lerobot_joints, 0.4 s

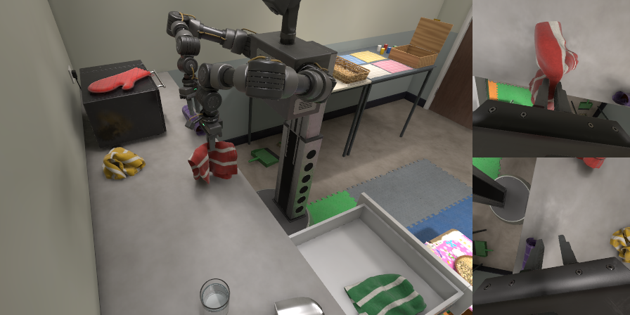R joints 108 26 -100 119 -68 12 66, 451 -104 1092, 0 21 -98, 87 49 11, 30. L joints 115 27 -111 114 -71 17 -2, 481 182 1092, 0 -3 -100, 3 -100 3, 12. Torso joints 808. Camera 766 1016 1739, -33 -70 -63, -90 43 0
{"right_j1.pos": 108.2, "right_j2.pos": 25.5, "right_j3.pos": -99.5, "right_j4.pos": 119.2, "right_j5.pos": -68.3, "right_j6.pos": 12.3, "right_j7.pos": 66.2, "right_grip.pos": 27, "left_j1.pos": 115.3, "left_j2.pos": 26.8, "left_j3.pos": -111.0, "left_j4.pos": 114.3, "left_j5.pos": -70.9, "left_j6.pos": 16.7, "left_j7.pos": -1.7, "left_grip.pos": 11, "t1.pos": 807.7}

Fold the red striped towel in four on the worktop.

{"right_j1.pos": 108.2, "right_j2.pos": 25.5, "right_j3.pos": -99.5, "right_j4.pos": 119.2, "right_j5.pos": -68.3, "right_j6.pos": 12.3, "right_j7.pos": 66.2, "right_grip.pos": 27, "left_j1.pos": 115.6, "left_j2.pos": 26.9, "left_j3.pos": -110.9, "left_j4.pos": 114.3, "left_j5.pos": -71.0, "left_j6.pos": 17.0, "left_j7.pos": -1.8, "left_grip.pos": 7, "t1.pos": 807.7}
